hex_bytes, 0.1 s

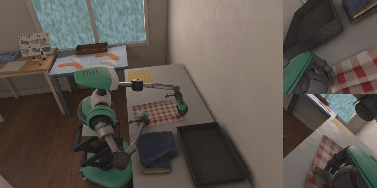R -76 1142 1089, -4 96 29, -15 -29 95, 0, tips 17 44 121, 21 59 125, 4 57 124, -13 57 121, -28 57 110. L 251 1143 1139, -1 100 5, -35 -5 94, 0, tips 16 -49 120, 21 -57 125, 4 -53 123, -13 -55 122, -28 -58 110. Base. Camera 1173, -4 62 78, 100 6 0

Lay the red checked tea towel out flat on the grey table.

7FF7FC7F5800800800A7B7FA7E980080080F8048008208048008008008008008008057F57F9800800800B098008008008008008008007DC8067FF80D7F5800800800800800800
